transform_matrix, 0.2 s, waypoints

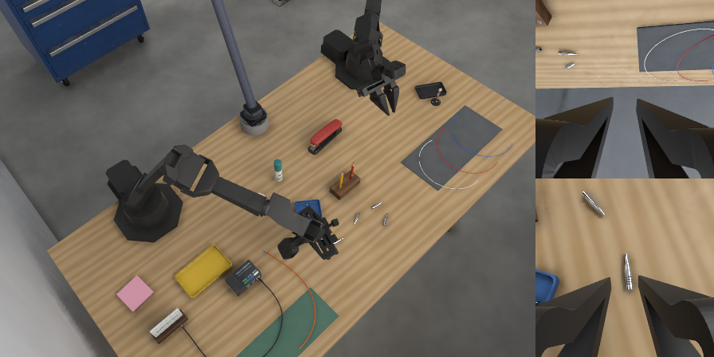R 509 -112 63, 7 48 -87, 97 -23 -5, 22. L 359 258 195, 70 -9 -71, 12 99 -1, 18. Camera 871 -546 1265, -44 30 -85, 62 78 -5
right matrix: 0.225 0.972 0.071 0.509 0.846 -0.231 0.481 -0.112 0.484 -0.048 -0.874 0.063; gripper: 0.022
left matrix: -0.702 0.119 0.702 0.359 0.080 0.993 -0.089 0.258 -0.708 -0.006 -0.706 0.195; gripper: 0.018

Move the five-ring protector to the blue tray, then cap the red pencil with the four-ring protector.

right matrix: 0.216 0.974 0.063 0.506 0.850 -0.220 0.479 -0.105 0.481 -0.050 -0.875 0.049
left matrix: -0.702 0.118 0.703 0.359 0.078 0.993 -0.089 0.258 -0.708 -0.007 -0.706 0.195
